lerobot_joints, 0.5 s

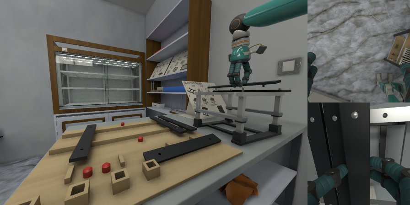R joints 93 134 -76 91 102 -96 -86, 229 -682 224, -6 -16 -99, 40 90 -17, 31, tips 0 -25 145, 12 23 146, -12 23 147. L joints 147 22 105 74 67 94 -155, 510 464 354, 26 0 -97, -1 -100 0, 126, tips 0 75 145, 12 -74 147, -12 -74 147. Torso joints 442. Base. Head -46 6. Camera 169 -66 186, 69 -71 -10, -72 -70 0
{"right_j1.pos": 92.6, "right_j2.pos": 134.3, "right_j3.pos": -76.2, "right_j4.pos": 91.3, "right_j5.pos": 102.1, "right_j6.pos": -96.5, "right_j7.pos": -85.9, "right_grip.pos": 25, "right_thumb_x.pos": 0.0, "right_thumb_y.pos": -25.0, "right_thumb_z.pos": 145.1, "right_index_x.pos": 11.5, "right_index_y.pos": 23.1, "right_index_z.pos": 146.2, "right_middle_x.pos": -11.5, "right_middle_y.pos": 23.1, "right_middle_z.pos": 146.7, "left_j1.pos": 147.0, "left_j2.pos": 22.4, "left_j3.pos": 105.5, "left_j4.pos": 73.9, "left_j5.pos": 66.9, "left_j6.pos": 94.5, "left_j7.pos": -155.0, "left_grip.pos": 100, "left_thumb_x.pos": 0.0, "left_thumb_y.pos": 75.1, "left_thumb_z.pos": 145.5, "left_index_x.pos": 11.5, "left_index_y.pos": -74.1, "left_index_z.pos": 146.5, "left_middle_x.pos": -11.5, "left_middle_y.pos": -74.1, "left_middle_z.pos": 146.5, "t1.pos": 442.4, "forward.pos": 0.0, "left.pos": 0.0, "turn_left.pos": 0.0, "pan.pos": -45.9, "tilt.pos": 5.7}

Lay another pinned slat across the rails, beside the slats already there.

{"right_j1.pos": 92.7, "right_j2.pos": 135.2, "right_j3.pos": -77.1, "right_j4.pos": 93.2, "right_j5.pos": 101.8, "right_j6.pos": -94.7, "right_j7.pos": -84.5, "right_grip.pos": 13, "right_thumb_x.pos": 0.0, "right_thumb_y.pos": -12.1, "right_thumb_z.pos": 141.1, "right_index_x.pos": 11.5, "right_index_y.pos": 13.5, "right_index_z.pos": 143.4, "right_middle_x.pos": -11.5, "right_middle_y.pos": 12.5, "right_middle_z.pos": 143.7, "left_j1.pos": 147.0, "left_j2.pos": 22.4, "left_j3.pos": 105.4, "left_j4.pos": 73.9, "left_j5.pos": 66.9, "left_j6.pos": 94.5, "left_j7.pos": -155.0, "left_grip.pos": 100, "left_thumb_x.pos": 0.0, "left_thumb_y.pos": 75.1, "left_thumb_z.pos": 145.4, "left_index_x.pos": 11.5, "left_index_y.pos": -74.1, "left_index_z.pos": 146.5, "left_middle_x.pos": -11.5, "left_middle_y.pos": -74.1, "left_middle_z.pos": 146.5, "t1.pos": 442.4, "forward.pos": 0.0, "left.pos": -0.1, "turn_left.pos": 0.0, "pan.pos": -45.9, "tilt.pos": 5.9}
